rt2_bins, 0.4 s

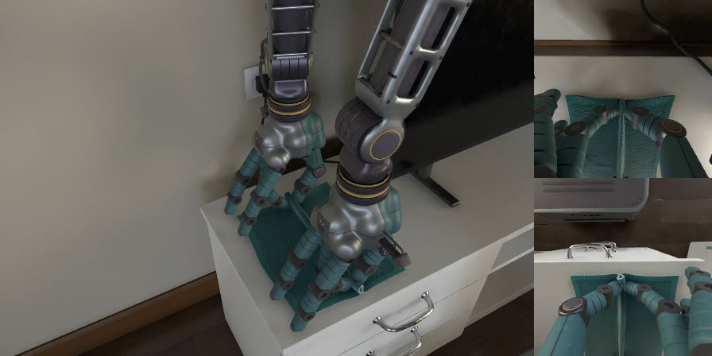R 526 169 30, 0 -1 -100, 1 100 -1, 2, tips 0 -17 232, 37 138 226, 0 14 234, -37 141 225. L 779 160 31, 0 -1 -100, 0 -100 1, 3, tips 0 15 232, 37 -138 226, 0 -16 234, -37 -137 226. Camera 113 525 749, 69 -32 -65, -45 -89 -4

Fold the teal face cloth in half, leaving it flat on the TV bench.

0 128 128 157 128 128 128 255 128 128 128 128 122 131 128 128 128 128 122 131 128 128 157 128 128 128 255 128 128 128 128 134 131 128 128 128 128 133 131
